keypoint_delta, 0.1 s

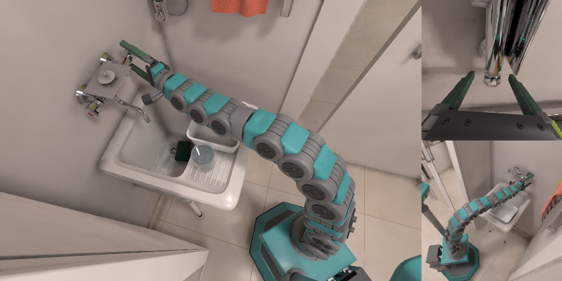R -285 469 536, -79 -12 60, 12 -99 -3, 80. Camera 1466, -5 89 45, 100 6 0

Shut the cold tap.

R490500506500499500500499499
